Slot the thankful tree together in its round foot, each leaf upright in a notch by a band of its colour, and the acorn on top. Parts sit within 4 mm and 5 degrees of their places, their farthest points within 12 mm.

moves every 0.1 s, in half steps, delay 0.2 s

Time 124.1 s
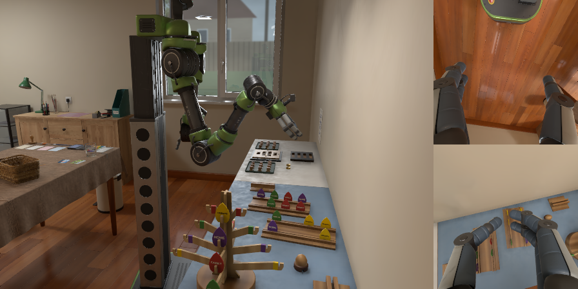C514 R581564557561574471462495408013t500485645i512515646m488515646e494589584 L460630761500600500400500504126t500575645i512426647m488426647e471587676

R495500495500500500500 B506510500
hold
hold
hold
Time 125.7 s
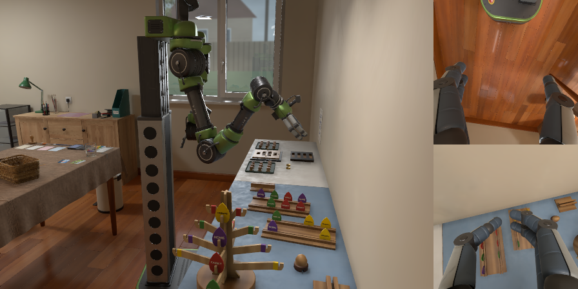C514 R585568558560574471462495408013t500485645i512515646m488515646e496590589 L463630766500600500400500504126t500575645i512426647m488426647e474587680

R521610406
R524616401
R524618399
R526618399500498498500
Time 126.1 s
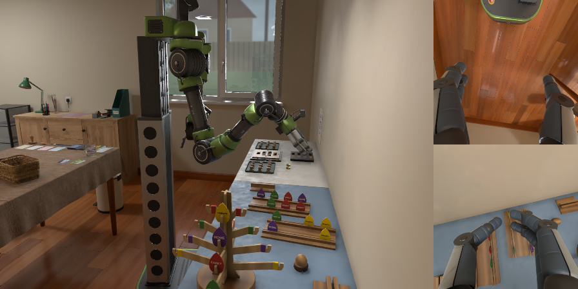C514 R588582546560575472462495408013t500485645i512515646m488515646e492590588 L463630766500600500400500504126t500575645i512426647m488426647e474587680

R524620401
R523622405
R519628412
R515630421
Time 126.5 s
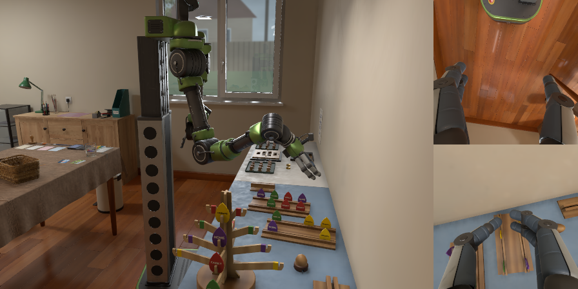C514 R593604528561574473463496407013t500485645i512515646m488515646e494589584 L463630766500600500400500504126t500575645i512426647m488426647e474587680

R510626439
R503616458
R501594478
R498572489
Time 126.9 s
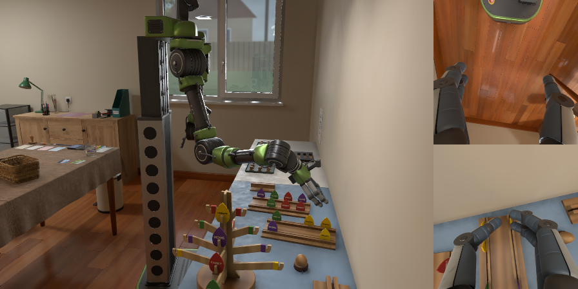C514 R596621518561574473463496407013t500485645i512515646m488515646e496587579 L463630766500600500400500504126t500575645i512426647m488426647e474587680

R498544498
R498526502
hold
hold
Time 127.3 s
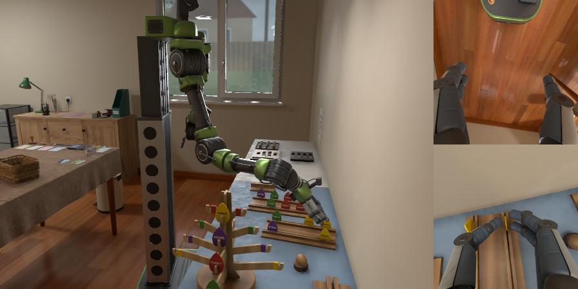C514 R596633516561574473463496407013t500485645i512515646m488515646e496587578 L463630766500600500400500504126t500575645i512426647m488426647e474587680

R498502502
hold
hold
hold
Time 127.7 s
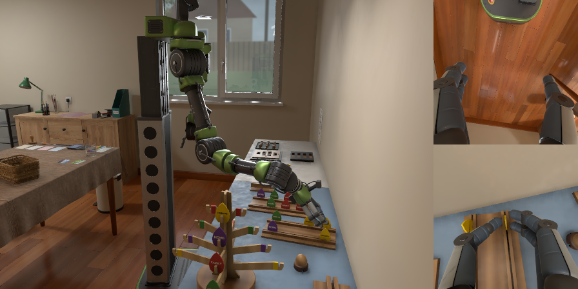C514 R596634516561574472463496407013t500485645i512515646m488515646e496587578 L463630766500600500400500504126t500575645i512426647m488426647e474587680

R500506502
R500518502
R500536502
R500550500t500503500i500496500m500496500
R498552500t500504500i500495500
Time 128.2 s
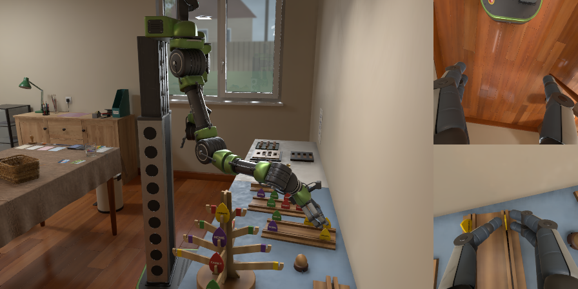C514 R596636516561574472463496407013t500485645i512515646m488515646e497587578 L463630766500600500400500504126t500575645i512426647m488426647e474587680

R498542500m500496500
R498526502t500504500i500495500m500495500
Rt500504500i500495500
Rt500504500i500495500m500495500
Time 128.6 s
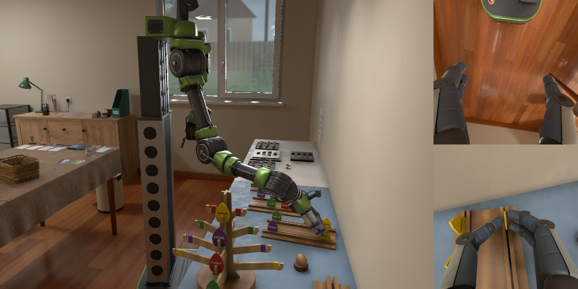C514 R596643516561574472463496407005t500488645i512511647m488511646e497586577 L463630766500600500400500504126t500575645i512426647m488426647e474587680

R498498502t500502500i500495500m500495500
R498490502t500511495i500491496m500491496
R498478502t500523486i500482490m500482490
R496468501t500532477i500475484m500475484
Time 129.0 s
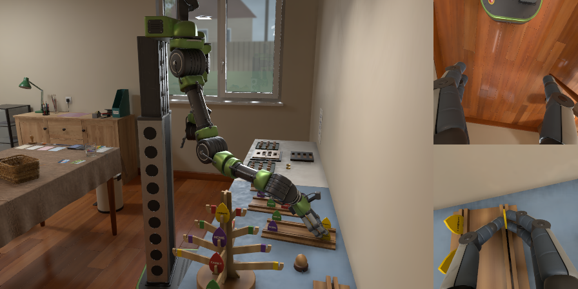C514 R596644516561574472463496407000t500491646i512507647m488507647e497586577 L463630766500600500400500504126t500575645i512426647m488426647e474587680

R490458500t500530479i500476485m500476486
R469456499500502500500t500530480i500475485m500475486
R448452497500506500500t500529481
R417448496500516500500
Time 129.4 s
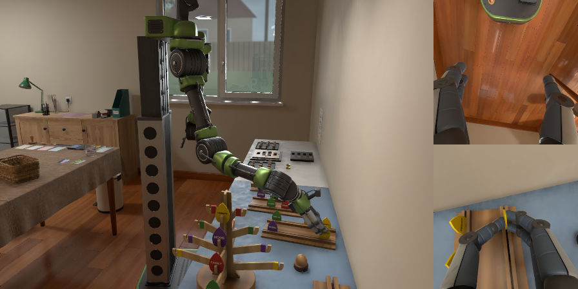C514 R595639516561574472463496407000t500493644i512506646m488506646e496587578 L463630766500600500400500504126t500575645i512426647m488426647e474587680

R393444495502528500500
R373442492502540500500
R361442492502548500500
R354444492502552500500
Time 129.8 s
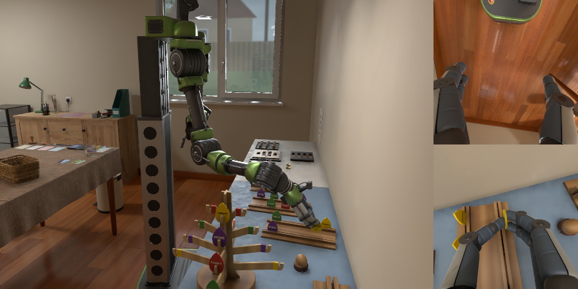C514 R583632515558574467455496411000t500493644i512506646m488506646e487591586 L463630766500600500400500504126t500575645i512426647m488426647e474587680

R352446492502554498500
R351450489500554498500
R350456485500554500500
R348462483500554500500
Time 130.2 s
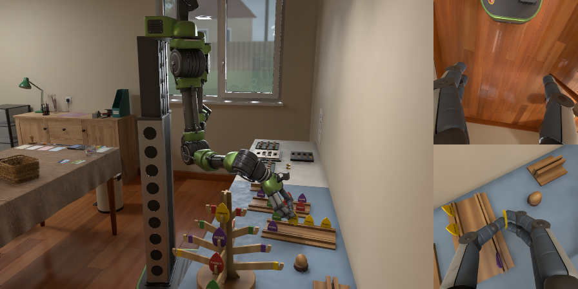C514 R558623512546575452430498429000t500493644i512506646m488506646e475594599 L463630766500600500400500504126t500575645i512426647m488426647e474587680

R349468477502556500500
R348474473502556500500
R350478465502556500500
R352484457502556500500
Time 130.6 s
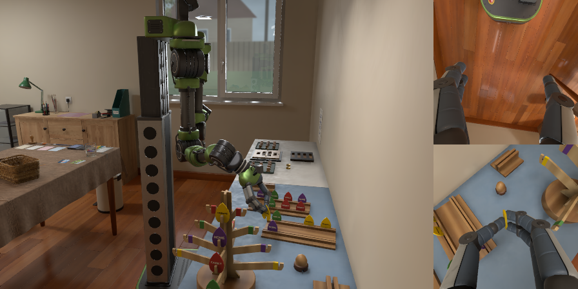C514 R534618508531575442413499452000t500493644i512506646m488506646e470594610 L463630766500600500400500504126t500575645i512426647m488426647e474587680

R354488447502556500500
R359494436502556500500
R363498427502556502500
R367500415502556502500
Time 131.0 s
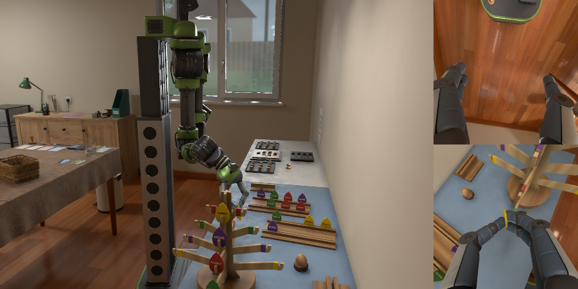C514 R511616501513576437402499479000t500493644i512506646m488506646e470594614 L463630766500600500400500504126t500575645i512426647m488426647e474587680

R370500410502556502500
R376498403500554500500
R380496402500552500500
R392496404500542500500
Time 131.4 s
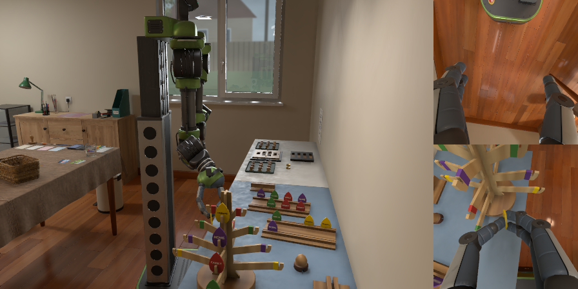C514 R491616487494577437400499508000t500493644i512506646m488506646e472594607 L463630766500600500400500504126t500575645i512426647m488426647e474587680

R406496416500532502500
R431500433
R452504450500510502500
R476512470t500528482i500474485m500474485
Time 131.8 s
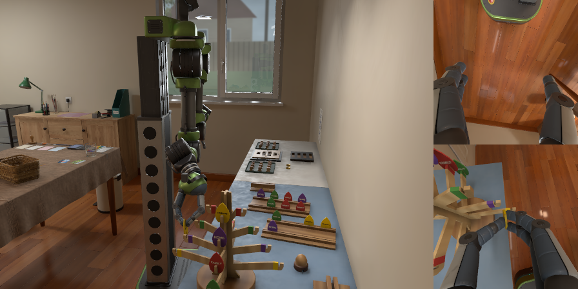C514 R476615473482577439404499527000t500493644i512506646m488506646e472594596 L463630766500600500400500504126t500575645i512426647m488426647e474587680

R495520485
R505522495
R506516499
R504510501
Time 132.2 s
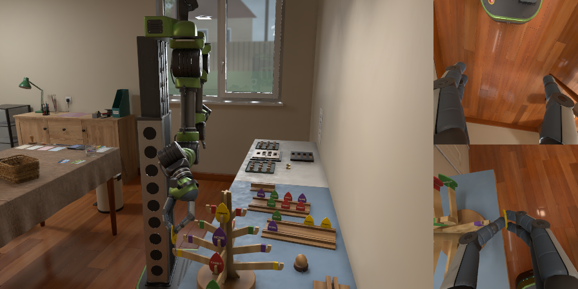C514 R473618469480577439404498529000t500493644i512506646m488506646e471593592 L463630766500600500400500504126t500575645i512426647m488426647e474587680

hold
R500502502
hold
hold
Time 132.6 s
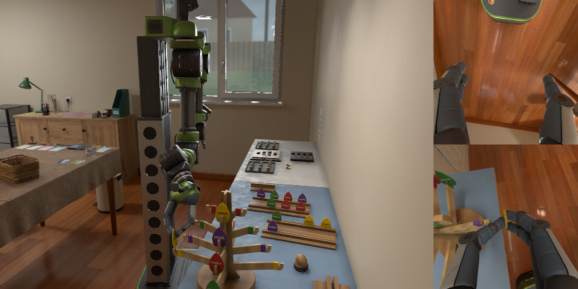C514 R474619469480577439404498529000t500493644i512506646m488506646e471593592 L463630766500600500400500504126t500575645i512426647m488426647e474587680

hold
R500502502500502500500
R499508504
R499512504
R499514504498502500500
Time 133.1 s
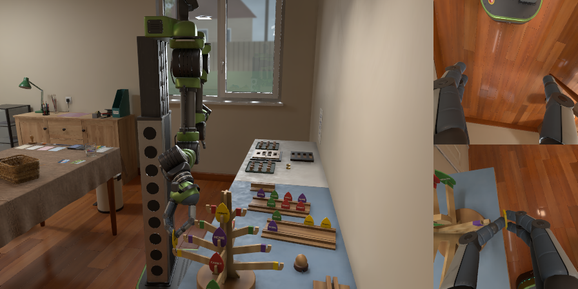C514 R473620469480577440404498530000t500493644i512506646m488506646e471593593 L463630766500600500400500504126t500575645i512426647m488426647e474587680

R499516504
R497520503
R497520503
R497520503
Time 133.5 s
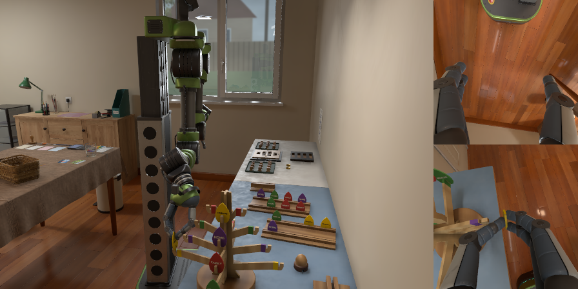C514 R473623470480577439405499530000t500493644i512506646m488506646e471593594 L463630766500600500400500504126t500575645i512426647m488426647e474587680

R500520502
R500520502502500502500
R502514500
R504508501
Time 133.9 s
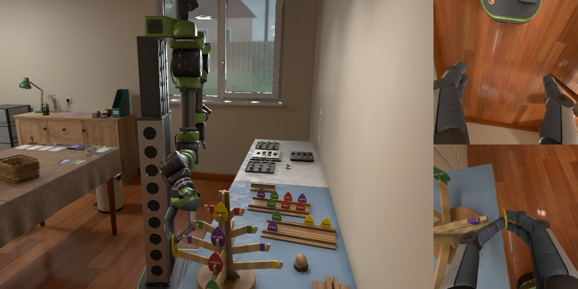C514 R473625470479577439405499530000t500493644i512506646m488506646e471593595 L463630766500600500400500504126t500575645i512426647m488426647e474587680

R504504499
R506506499502500502500
R504510499
R500512502
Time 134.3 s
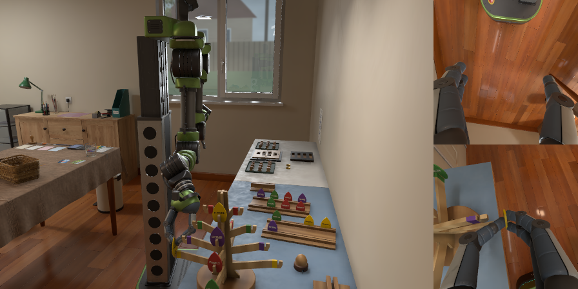C514 R474627470478577440405497530000t500493644i512506646m488506646e472593594 L462630766500600500400500504126t500575645i512426647m488426647e474587680

R498514502500500502500t500527483i500473484m500474484
hold
R500508502
hold
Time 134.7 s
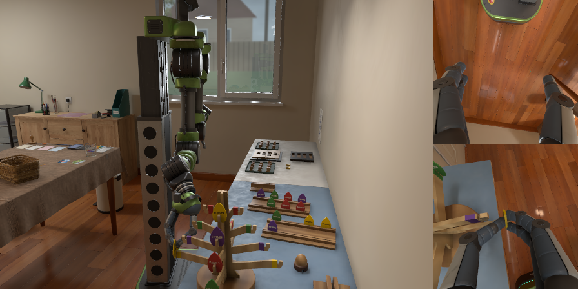C514 R474628470478577440405496530000t500493644i512506646m488506646e472593595 L463630766500600500400500504126t500575645i512426647m488426647e474587680

hold
hold
Rt500515493i500486493m500486493
R500500502t500501500i500499500m500499500
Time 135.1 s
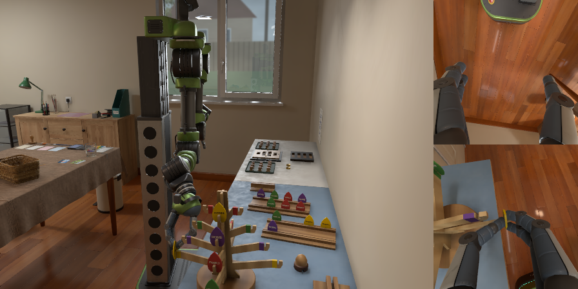C514 R474629470477576439405496530000t500493644i512506646m488506646e472593595 L463630766500600500400500504126t500575645i512426647m488426647e474587680

R500500502499496494500t500499500i500501500m500501500
R497498503498492489500t500498500i500502500m500502500
R498494510496492489500t500497499i500503499m500503499
R502484519497494493500t500501499i500499499m500499499
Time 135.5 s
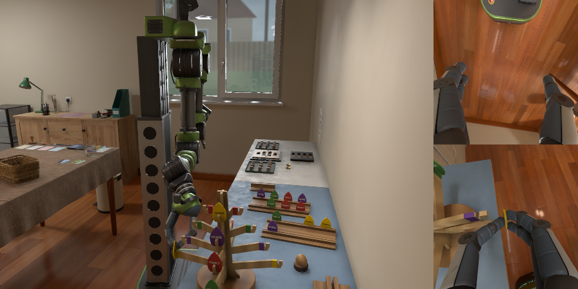C514 R474629470480577439404498529001t500491644i512508647m488509646e471594595 L463630766500600500400500504126t500575645i512426647m488426647e474587680

R508470539t500495500i500505500m500505500
R514456558t500495501i500505501
R528442576i500505501m500505501
R548436590i500503500
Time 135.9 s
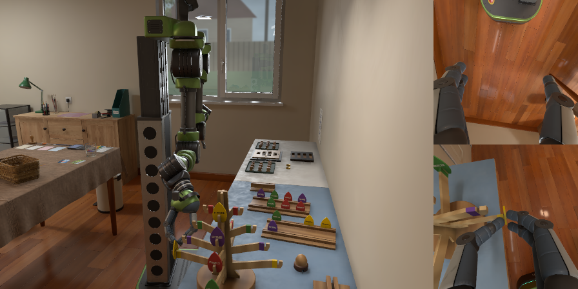C514 R475625476484576438404501527010t500486644i512512646m488513646e472594599 L463630766500600500400500504126t500575645i512426647m488426647e474587680

R571436594t500499501i500502500
R591442596500498500500t500499501m500501500
R607452591500494500500
R617460590500486500500
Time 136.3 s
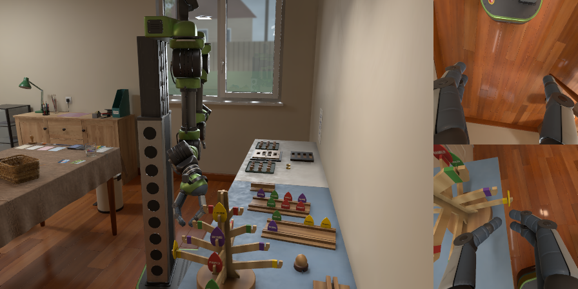C514 R484616488484576438404501526013t500484645i512515646m488514647e472594611 L463630766500600500400500504126t500575645i512426647m488426647e474587680

R622468586498476500500
R625472585498466500500
R625478585498460500500
R627482585498456500500
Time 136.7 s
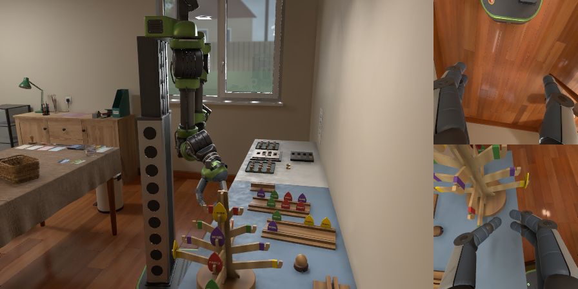C514 R505610503491576435401500514014t500484646i512515647m488515646e467593620 L463630766500600500400500504126t500575645i512426647m488426647e474587680

R626488587500454500500
R626490587498454500500
R624494589500452500500
R621496592498452500500
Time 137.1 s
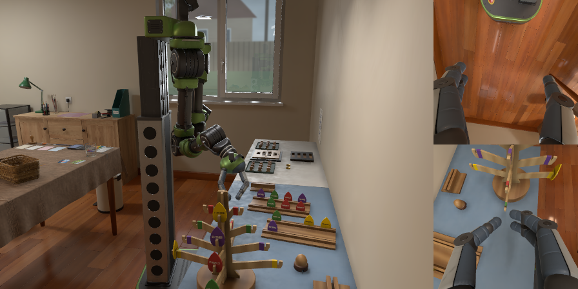C514 R524608517506575434400500491014t500484646i512515647m488515646e462592622 L463630766500600500400500504126t500575645i512426647m488426647e474587680

R618500596500452500500
R615502601498452502500
R610506606500454502500
R604508611498454500500
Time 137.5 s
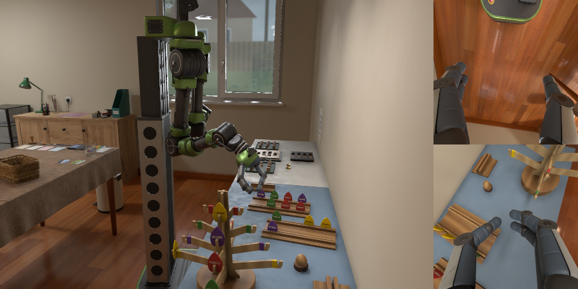C514 R543608532521575437406499467014t500484646i512515647m488515646e457592620 L463630766500600500400500504126t500575645i512426647m488426647e474587680

R597510618500452500500
R589512624500452500500
R577514632500452500500
R564518637498452500500
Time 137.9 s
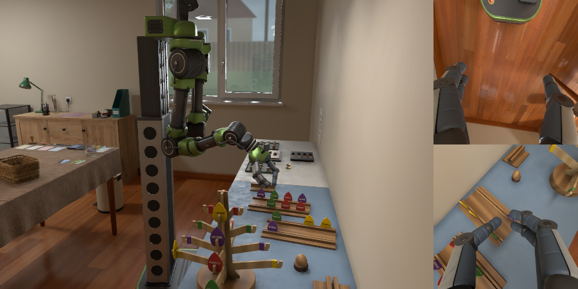C514 R556609547534574442415498448014t500484646i512515647m488515646e454591617 L463630766500600500400500504126t500575645i512426647m488426647e474587680

R546520643498452500500
R529524646500452502500
R508526649500454502500
R490530647500454502500
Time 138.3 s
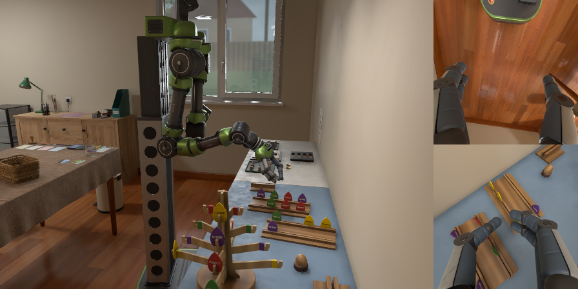C514 R565612572548574452432496426014t500484646i512515647m488515646e448591613 L463630766500600500400500504126t500575645i512426647m488426647e474587680

R470534645500454500500
R455538640500454500500
R442546631500458500500
R435554617500464500500
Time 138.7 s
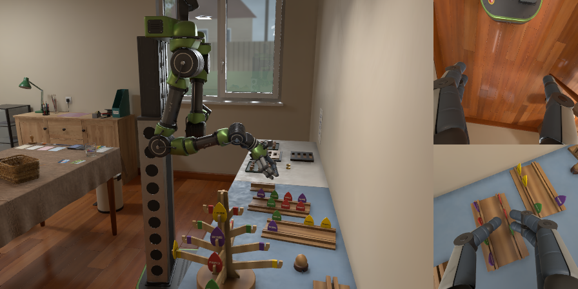C514 R562617592556574463449495414014t500484646i512515647m488515646e438587609 L463630766500600500400500504126t500575645i512426647m488426647e474587680

R441562591500474500500
R451564565500484500500
R469562538
R484554519
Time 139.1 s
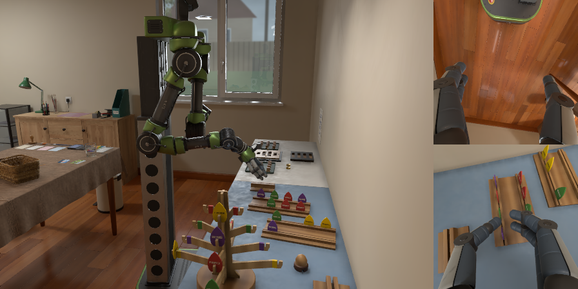C514 R553627609562574472464495407014t500484646i512515647m488515646e427583602 L462630766500600500400500504126t500575645i512426647m488426647e474587680

R494540507
R500526502
hold
R500506500
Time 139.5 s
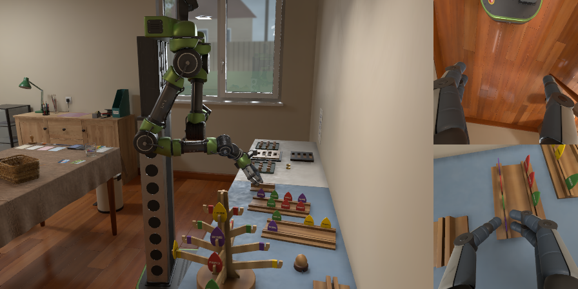C514 R551633610562574473465495407014t500484646i512515647m488515646e426582599 L463630766500600500400500504126t500575645i512426647m488426647e474587680

hold
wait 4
R500502500
hold
hold
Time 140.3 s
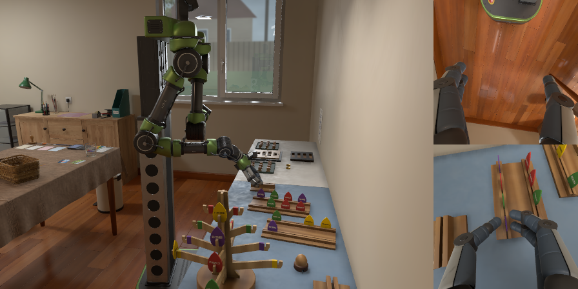C514 R551634610562574473465495407014t500484646i512515647m488515646e426582600 L463630766500600500400500504126t500575645i512426647m488426647e474587680

hold
hold
R498510498502498500500
R497522497
R497540497
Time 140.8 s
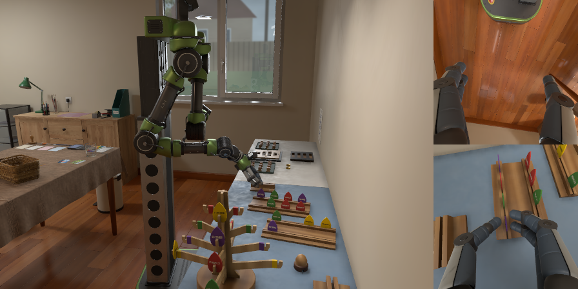C514 R551634610562574473465495406014t500484646i512515647m488515646e426582600 L463630766500600500400500504126t500575645i512426647m488426647e474587680

R498550500t500505500i500496500m500496500
R500552500i500495500m500495500
R500546500t500505500i500495500
R500530500t500505500i500495500m500495500
